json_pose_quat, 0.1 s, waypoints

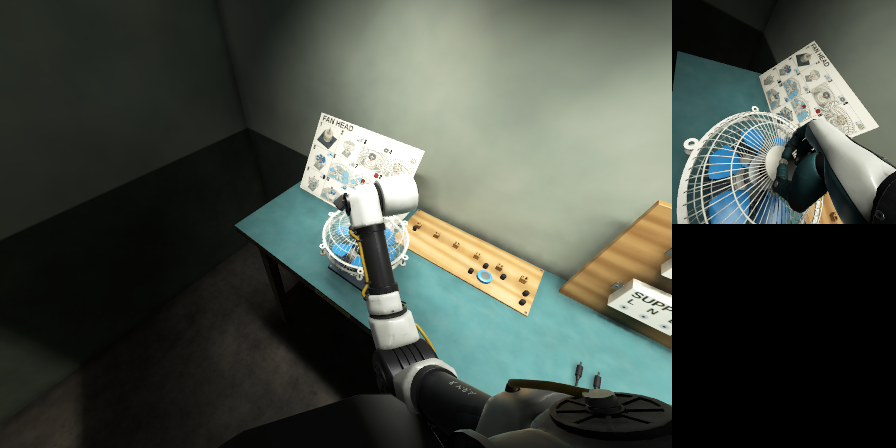R 537 -234 178, 2 1 -100, 99 -13 2, 1, tips 18 34 106, 19 56 108, 6 44 66, -9 41 59, -20 37 55. Base. Head -15 46. Camera 71 -24 708, 67 -18 -72, -26 -97 0
{"arm": {"position": [0.537, -0.234, 0.178], "rotation": [0.004, 0.752, 0.659, 0.012], "gripper": 0.001, "thumb": [0.018, 0.034, 0.106], "index": [0.019, 0.056, 0.108], "middle": [0.006, 0.044, 0.066], "ring": [-0.009, 0.041, 0.059], "little": [-0.020, 0.037, 0.055]}, "base": [0.000, 0.000, 0.000], "head": [-0.262, 0.802]}

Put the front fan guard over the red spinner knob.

{"arm": {"position": [0.537, -0.234, 0.173], "gripper": 0.000, "thumb": [0.019, 0.048, 0.098], "index": [0.022, 0.042, 0.098], "middle": [0.006, 0.044, 0.065], "ring": [-0.010, 0.041, 0.058]}, "head": [-0.247, 0.803]}
